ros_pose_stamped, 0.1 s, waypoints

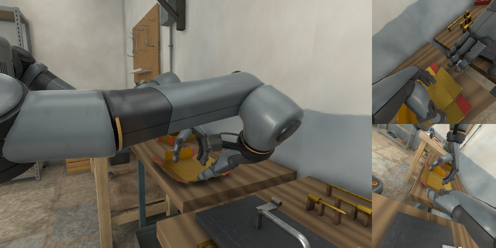R 660 -222 34, -1 0 -100, 9 100 0, 46, tips 72 87 86, 33 143 96, 6 155 99, -22 148 93. L 618 -40 58, -19 -8 -98, -97 -15 20, 75, tips 17 -3 124, 28 -91 125, 6 -97 125, -17 -97 121. Base. Camera 461 -600 272, 25 95 -18, 97 -25 1
right_pose: {position: {x: 0.6601, y: -0.2224, z: 0.0337}, orientation: {x: -0.043, y: -0.999, z: 0.000, w: 0.003}}
right_gripper: {position: 0.0458}
right_thumb: {thumb_x: 0.0715, thumb_y: 0.0867, thumb_z: 0.0861}
right_index: {index_x: 0.0334, index_y: 0.1431, index_z: 0.0964}
right_middle: {middle_x: 0.0056, middle_y: 0.1549, middle_z: 0.0994}
right_ring: {ring_x: -0.0223, ring_y: 0.1478, ring_z: 0.0927}
left_pose: {position: {x: 0.6184, y: -0.0401, z: 0.0576}, orientation: {x: 0.756, y: -0.646, z: -0.046, w: 0.095}}
left_gripper: {position: 0.0746}
left_thumb: {thumb_x: 0.0172, thumb_y: -0.0030, thumb_z: 0.1239}
left_index: {index_x: 0.0276, index_y: -0.0912, index_z: 0.1253}
left_middle: {middle_x: 0.0056, middle_y: -0.0971, middle_z: 0.1248}
left_ring: {ring_x: -0.0171, ring_y: -0.0971, ring_z: 0.1213}
base: {forward: 0.0000, left: 0.0000, turn_left: 0.000}

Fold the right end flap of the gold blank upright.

right_pose: {position: {x: 0.6649, y: -0.2197, z: -0.0025}, orientation: {x: -0.056, y: -0.998, z: 0.000, w: 0.003}}
right_gripper: {position: 0.0461}
right_thumb: {thumb_x: 0.0716, thumb_y: 0.0867, thumb_z: 0.0860}
right_index: {index_x: 0.0333, index_y: 0.1450, index_z: 0.0934}
right_middle: {middle_x: 0.0056, middle_y: 0.1558, middle_z: 0.0979}
right_ring: {ring_x: -0.0224, ring_y: 0.1479, ring_z: 0.0926}
left_pose: {position: {x: 0.6234, y: -0.0383, z: 0.0394}, orientation: {x: 0.748, y: -0.655, z: -0.045, w: 0.094}}
left_gripper: {position: 0.0608}
left_thumb: {thumb_x: 0.0172, thumb_y: -0.0081, thumb_z: 0.1239}
left_index: {index_x: 0.0266, index_y: -0.0822, index_z: 0.1253}
left_middle: {middle_x: 0.0056, middle_y: -0.0851, middle_z: 0.1248}
left_ring: {ring_x: -0.0161, ring_y: -0.0861, ring_z: 0.1213}
base: {forward: 0.0009, left: 0.0000, turn_left: 0.000}
